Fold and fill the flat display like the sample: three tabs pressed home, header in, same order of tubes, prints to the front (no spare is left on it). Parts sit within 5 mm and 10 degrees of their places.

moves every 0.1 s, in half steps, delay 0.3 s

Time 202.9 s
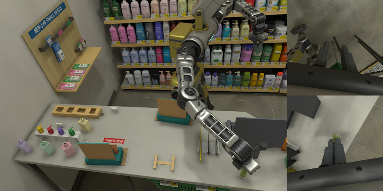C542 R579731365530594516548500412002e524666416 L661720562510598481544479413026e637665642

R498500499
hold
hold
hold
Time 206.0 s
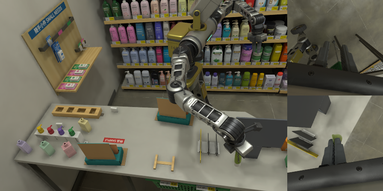C542 R561701369530594516545500411002e507658422 L655721561509598481541479411026e635665642

B440503456
R502500501500502500500 B443502459
B451502464
B461501471
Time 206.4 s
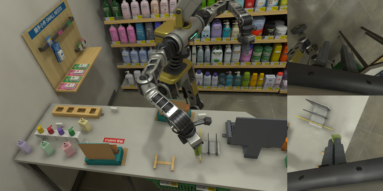C542 R517701384532594511533500406002e471658443 L636720562506598480529479407026e626665645

B474501480
R504500498 B488500491
R507500497 L503502499
hold
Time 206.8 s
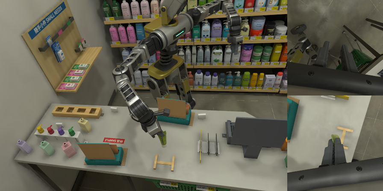C542 R488701398534594508523500403002e447658461 L622720565505598479521479404026e620665648

hold
hold
R497500501
hold
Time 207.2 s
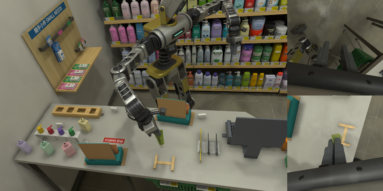C542 R488701398533594508523500403002e447658461 L622721564504598479521479404026e620665648

hold
hold
hold
R507500504500496500500
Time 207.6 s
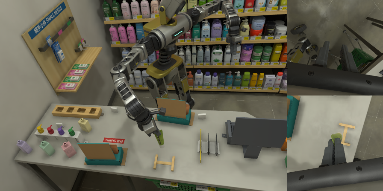C542 R488701398533594508523500403002e447658461 L622720564504598479521479404026e620665648

R517500511500490500500
R533500519500480500500
R548500529500472500500
R566500542500460500500
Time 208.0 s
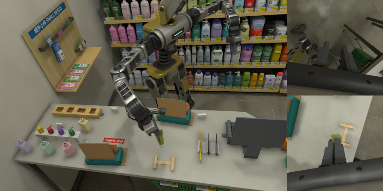C542 R489701399533594509526500404002e447658461 L622720564504598479521479404026e620665648

R579498550503450499500
R589498557503444499500
R596500562501440498500e549492484
R599500564501438498500e563488482
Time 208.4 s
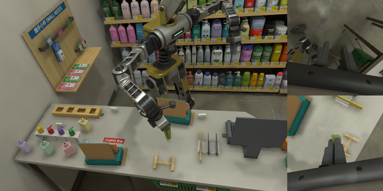C542 R503701407529594519553500415002e452658459 L622720565504598479521479404026e620665648

R599498564501438498500
R599500564501438498500
R595500566501438498500
R585500571501438498500
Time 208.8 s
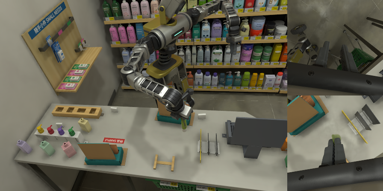C542 R524700421518593531585500448002e464656455 L622721565504598479521479404026e620665648

R573502575501438498500e565496500
R554504584501438498500e547494502
R537506592499438497500e531496501
R520508600498438499500e516502501
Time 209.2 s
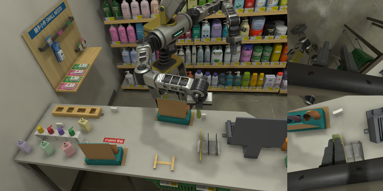C542 R543701436503593536600500492002e481656454 L622720564504598479521479404026e620665648

R505510604497440501500e509500501
R486512601493440503500e504498501
R470512595492438504500e497496501
R451516580490438508500
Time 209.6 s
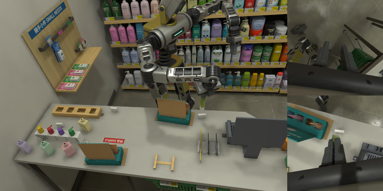C542 R548703457487594533592500538002e485656454 L622721564504598479521479404026e620665648

R437518566487440508500
R427518548486444510500e478482500
R423518533488448511500e473472501
R429516520489456509500e476474503
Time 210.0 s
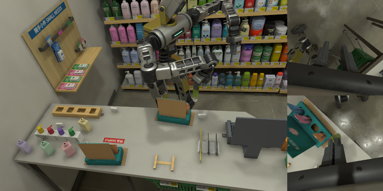C542 R539706475471595514565508576002e484656454 L622720564504598479521479404026e620665648

R441514513493466507500e476480503
R460508507496478507500
R476506503497488505500
R489502502
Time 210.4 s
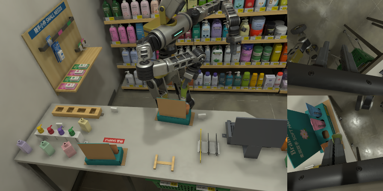C542 R524710481463593495535519592002e479650455 L622720564504598479521479404026e620665648

hold
R500500500500500500500
R501500498
hold
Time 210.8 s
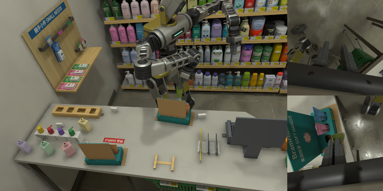C542 R520710482461592492530521593002e477650455 L622720564504598479521479404026e620665648

hold
hold
hold
hold
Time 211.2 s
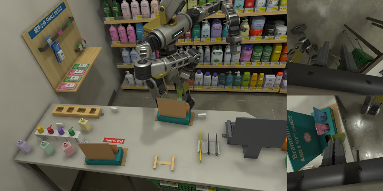C542 R520711481462592492530521593002e477650455 L622720564504598479521479404026e620665648

hold
hold
hold
hold
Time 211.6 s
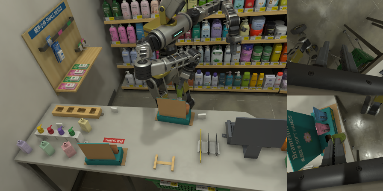C542 R520711481462592492530521593002e477650455 L622720564504598479521479404026e620665648

hold
R499500497
R497502493
R494506487
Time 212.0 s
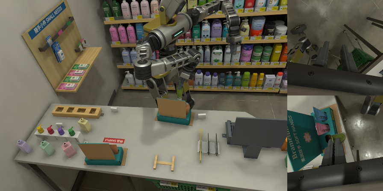C542 R520711481462592492530521593002e477650455 L622720564504598479521479404026e620665648

R493508478
R490510472
R489512466
R487514462500498500500
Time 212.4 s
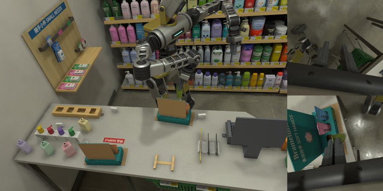C542 R519712479462592492530521593002e475651455 L622720564504598479521479404026e620665648

R488514463
R489512469
R492508476
R494506484
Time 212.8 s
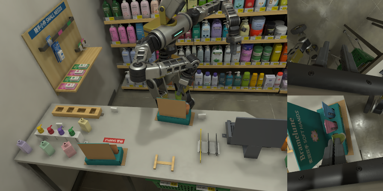C542 R517715471462592492529521593002e470653455 L622720564504598479521479404026e620665648

R497504491
hold
hold
hold
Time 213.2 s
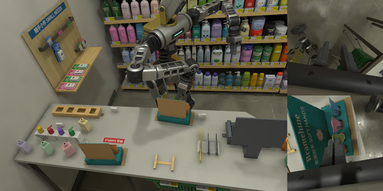C542 R515716467462592492529521593002e467654455 L622720564504598479521479404026e620665648

hold
R498504499
R499512497
R499520497
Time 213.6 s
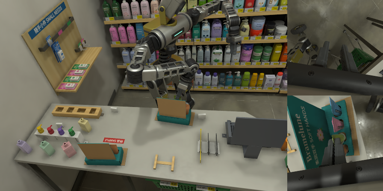C542 R515716467462592492529521593002e467654455 L622720564504598479521479404026e620665648

R500526500
R500534500e506506499
R500542500
R501538498
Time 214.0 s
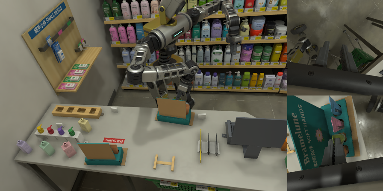C542 R515720466462592492529521593002e467656455 L622720564504598479521479404026e620665648

R500532500
R500522500
R500514500
R501508498
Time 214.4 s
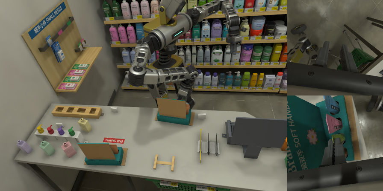C542 R515728466461592492529521593002e469659454 L622720564504598479521479404026e620666648

R499504497
R499500497
hold
hold
